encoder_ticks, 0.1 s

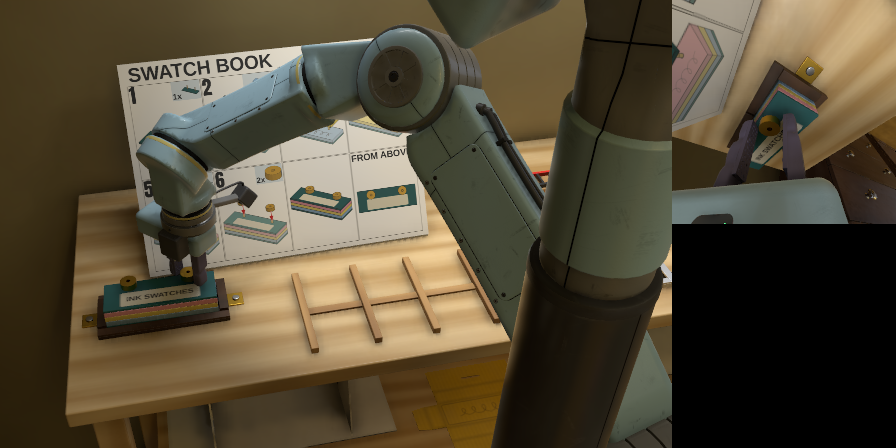R joints -15 53 37 82 -53 66 -93, 548 346 54, 0 0 -100, -70 -71 0, 31. Torso joints 425. Base. Camera -272 338 763, 77 -17 -62, -22 -98 0
1881,2647,2464,2986,1448,2800,985,31,425,0,0,2048

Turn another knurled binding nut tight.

1902,2664,2502,2974,1406,2824,729,31,425,0,0,2048
